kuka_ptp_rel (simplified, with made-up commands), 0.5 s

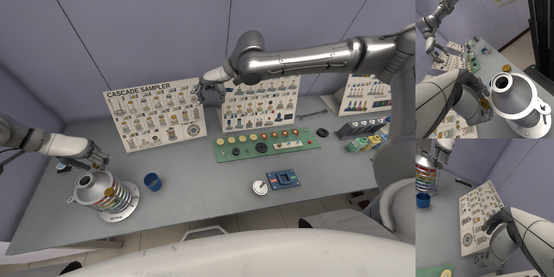R joints 79 63 -80 122 76 -43 21, 599 -100 1073, 0 0 -100, 50 86 0, 57, tips 13 14 134, 25 88 136, 7 88 135, -11 44 71. L joints 9 82 -12 133 108 -66 -47, 415 328 1008, 0 0 -100, -3 100 0, 31, tips 15 -28 134, 26 -75 135, 7 -75 136, -11 -44 71. Torso joints 795. Base. Camera 127 -11 1484, 58 -9 -81, -16 -99 0

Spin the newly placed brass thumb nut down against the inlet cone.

R: PTP_REL {A1 -0.01, A2 0.09, A3 0.02, A4 0.18, A5 -0.13, A6 -0.01, A7 0.14}
R: GRIP(57.3)
L: PTP_REL {A1 4.53, A2 -2.38, A3 -2.19, A4 -5.36, A5 0.56, A6 -3.35, A7 -2.07}
L: GRIP(28.9)
L: SET_thumb({thumb_x 0.0, thumb_y -1.9, thumb_z 0.6})
L: SET_index({index_x -0.1, index_y -1.5, index_z 0.1})
